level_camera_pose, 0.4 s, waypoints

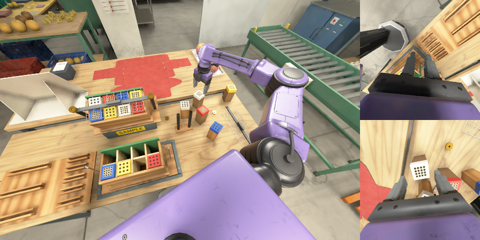R 124 508 568, 0 100 0, 67 0 -74, 72. L -462 343 -43, 0 100 0, -78 0 63, 26. Base. Head -31 57. Camera 666, 0 83 55, 100 0 0
R531627392500600500567500426072 L384586239500600500422500563026 B500500500 E500500

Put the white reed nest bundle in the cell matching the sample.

R531637392
